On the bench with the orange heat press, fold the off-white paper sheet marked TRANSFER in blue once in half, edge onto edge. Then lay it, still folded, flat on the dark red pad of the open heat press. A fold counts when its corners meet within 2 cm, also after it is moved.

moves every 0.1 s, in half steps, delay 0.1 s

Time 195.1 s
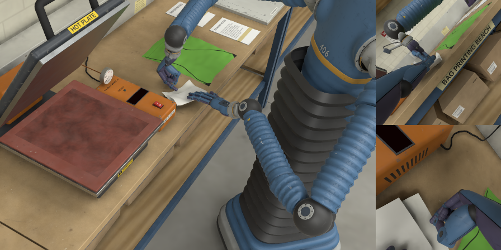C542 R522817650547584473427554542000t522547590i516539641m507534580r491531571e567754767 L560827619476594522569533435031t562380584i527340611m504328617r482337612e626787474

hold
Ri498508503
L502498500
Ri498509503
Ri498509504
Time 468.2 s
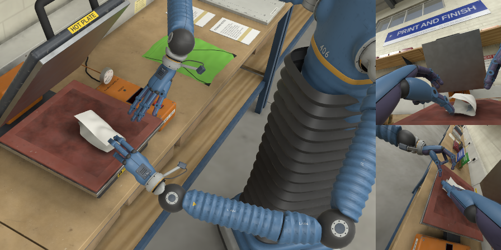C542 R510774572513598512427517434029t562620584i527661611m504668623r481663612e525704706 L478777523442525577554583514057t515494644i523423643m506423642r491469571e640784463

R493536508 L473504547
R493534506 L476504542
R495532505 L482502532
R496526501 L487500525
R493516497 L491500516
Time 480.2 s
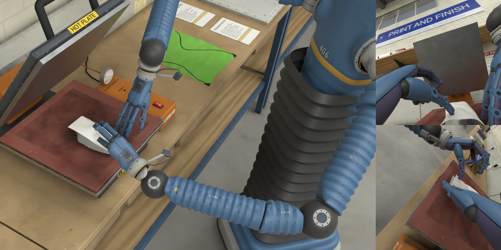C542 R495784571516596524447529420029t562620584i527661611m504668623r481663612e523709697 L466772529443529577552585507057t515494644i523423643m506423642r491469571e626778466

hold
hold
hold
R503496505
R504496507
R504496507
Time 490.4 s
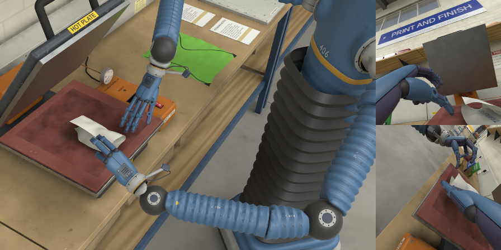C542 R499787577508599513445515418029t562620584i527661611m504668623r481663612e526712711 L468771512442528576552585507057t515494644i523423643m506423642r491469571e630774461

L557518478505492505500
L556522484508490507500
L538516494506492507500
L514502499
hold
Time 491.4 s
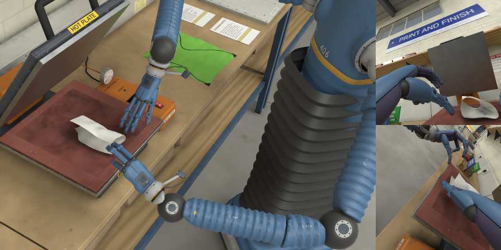C542 R499787576508599513445515418029t562620584i527661611m504668623r481663612e526712710 L476771511438524575549587512057t515494644i523423643m506423642r491469571e641781461

R488502490 L460456564495506495500
R488502490500498500500 L458474562497504496500
R490502492500496500500 L459488556
R495498495 L471504537
L488514519
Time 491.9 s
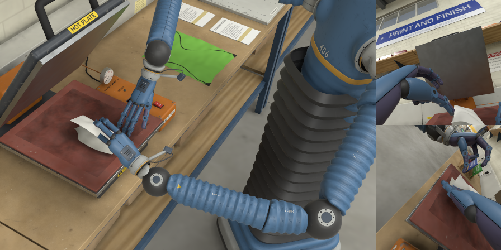C542 R495788573508599514448516416029t562620584i527661611m504668623r481663612e525713707 L466764527443529577552585507057t515494644i523423643m506423642r491469571e627773463

L497518505
L500516502
L500516500
L500514498
L500514498
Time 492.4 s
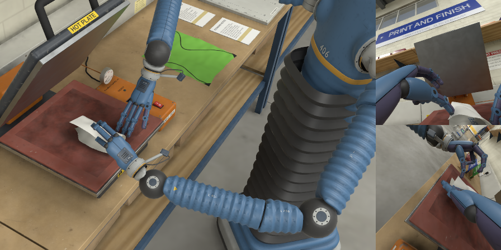C542 R495788573508599513448516416029t562620584i527661611m504668623r481663612e525713706 L464770527443529577552585507057t515494644i523423643m506423642r491469571e625776466

L499512496
L497510496
L497506495
L497506495
L497506495
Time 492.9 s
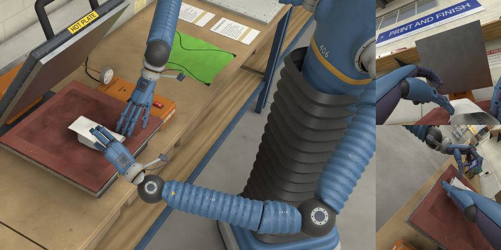C542 R495788573508599513448516416029t562620584i527661611m504668623r481663612e525713706 L463774525442529577552585507057t515494644i523423643m506423642r491469571e624777467

L497506496
L498504498
L498504498
L500504500
L503500504
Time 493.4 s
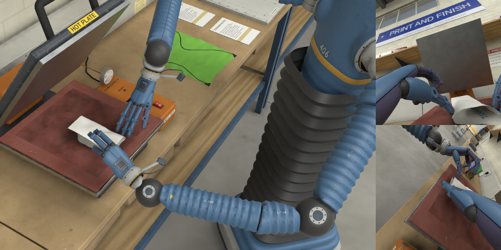C542 R495788573508599513448516416029t562620584i527661611m504668623r481663612e525713706 L462776524442529577552585507057t515494644i523423643m506423642r491469571e624778468

L504494507
L504492507
L506492507
L506494507
L506496509
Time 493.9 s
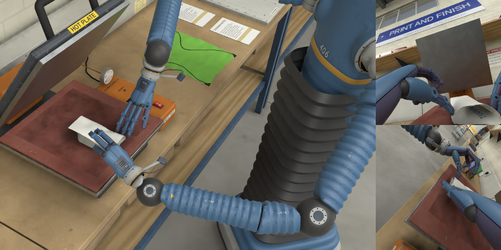C542 R495788573508599513448516416029t562620584i527661611m504668623r481663612e525713706 L463776525442529577552585507057t515494644i523423643m506423642r491469571e624778468

L506496511
L506496511
L506498509
L506500509
L504500509
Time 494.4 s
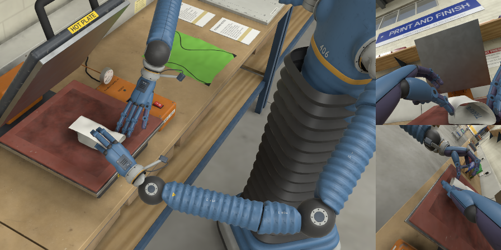C542 R495788573508599513448516416029t562620584i527661611m504668623r481663612e525713706 L464776527442529577552585507057t515494644i523423643m506423642r491469571e625779468

L504502507
L503504505
L503506505
L503506504
L503504504
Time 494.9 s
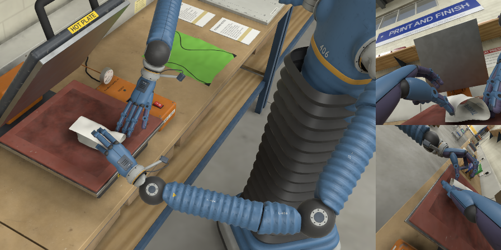C542 R495788573508599513448516416029t562620584i527661611m504668623r481663612e525713706 L465778528442529577552585507057t515494644i523423643m506423642r491469571e626780469

L503504504
L503504504
L502502502
L500502502
L500502502
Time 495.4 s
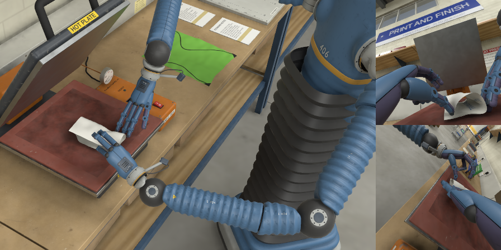C542 R495788573508599513448516416029t562620584i527661611m504668623r481663612e525713706 L465780528442529577552585507057t515494644i523423643m506423642r491469571e626781469

L503502504
hold
hold
hold
R506496507
R509496512
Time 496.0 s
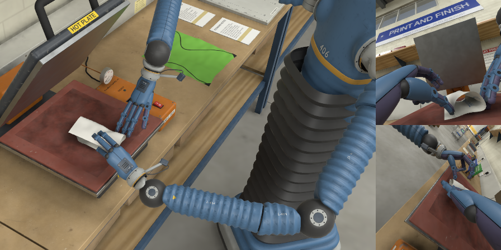C542 R496788573508599513448516416029t562620584i527661611m504668623r481663612e525713707 L465781528442529577552585507056t515494644i523423643m506423642r491469571e626782469

R510494516
R510492520496500503500
R511490524488500509500
R509486523476500513500
R501484506471500516500
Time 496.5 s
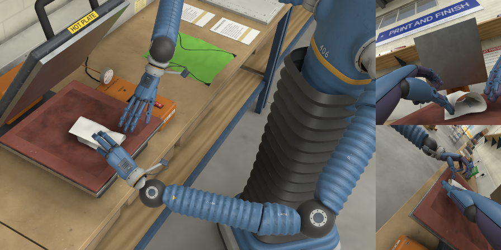C542 R498787577504600507448508415029t562620584i527661611m504668623r481663612e526713713 L465781528443529577552585507056t515494644i523423643m506423642r491469571e626782469

R489486488471500516500
R482492473476500513500
R481504469484500510500 L500498500
R481510467488500509500
R481512467491500506500
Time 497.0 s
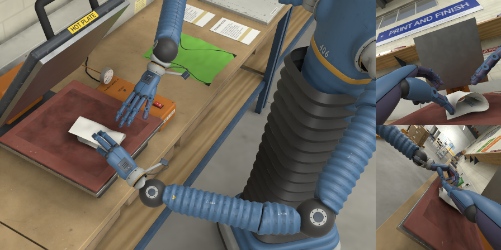C542 R492787570491599485448483416029t562620584i527661611m504668623r481663612e529722719 L465781528443529577552585507056t515494644i523423643m506423642r491469571e626782470

R481512469493500506500
R484512473493500504500
R490506484
R497498495 L501496504
hold
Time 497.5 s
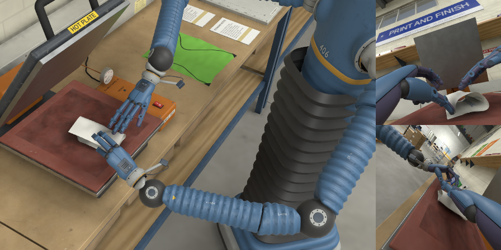C542 R488789564489598481449478417029t562620584i527661611m504668623r481663612e528726714 L465781528442529577552585507056t515494644i523423643m506423642r491469571e626782469

hold
R500502502 L502496502
R500508502
R502510502 Lt500502499
R502510502
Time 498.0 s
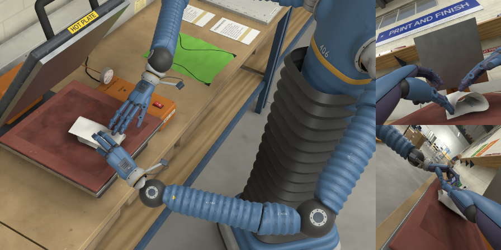C542 R488791563489598481449478417029t562620584i527661611m504668623r481663612e528727714 L465781528442529577552585507056t515494644i523423643m506423642r491469571e626782470

R503506504
R504504507
R506502509
R506502509 Lt499502499
R506502507 Lt500501500
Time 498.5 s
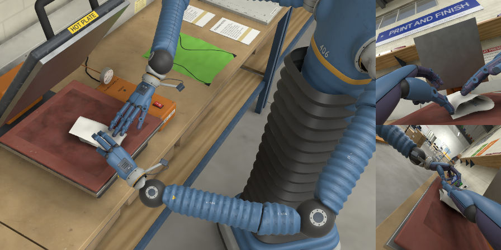C542 R489793564489598481449478417029t562620584i527661611m504668623r481663612e528729715 L465781528442529577552585507056t515494644i523423643m506423642r491469571e626782470

R506502507
R506500509
R506500509
R506500509
R506502507
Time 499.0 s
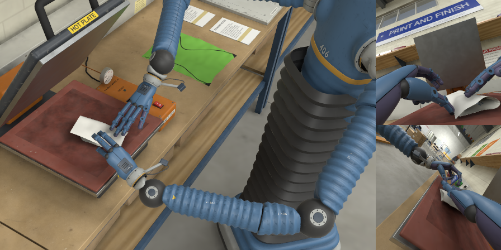C542 R490794566489598481449478417029t562620584i527661611m504668623r481663612e529730717 L465781528442529577552585507056t515494644i523423643m506423642r491469571e626782470

R506502507
R506502509
R504502509 Lt499501500
R504502507
R503500505
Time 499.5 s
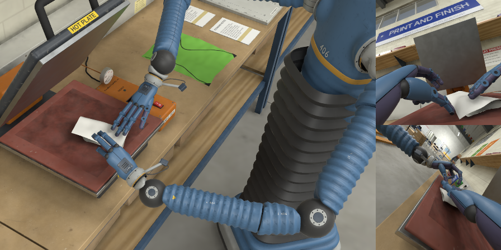C542 R491795568489598481449478417029t562620584i527661611m504668623r481663612e529730718 L465781528442529577552585507056t515494644i523423643m506423642r491469571e626782469

hold
R502498502 Lt500501499
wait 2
R502496502
Lt500501500
R502494502
R502492502
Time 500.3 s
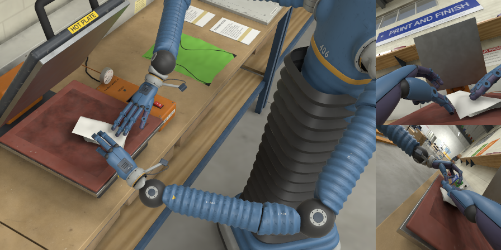C542 R491796568489598481449478417029t562620584i527661611m504668623r481663612e530730718 L465781528442529577552585507056t515494644i523423643m506423642r491469571e626782470

R502490502
hold
R502492502
R502490502
R500490502
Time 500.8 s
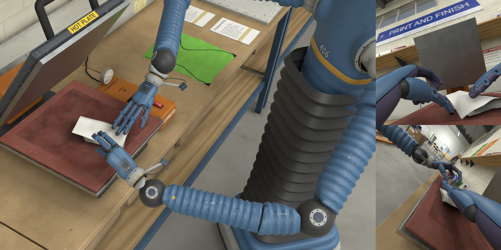C542 R491794568489598481449478417029t562620584i527661611m504668623r481663612e529730719 L465781528442529577552585507056t515494644i523423643m506423642r491469571e626782470

R502490502 Lt500501500
R502490502e497492495
R502490502
hold
hold
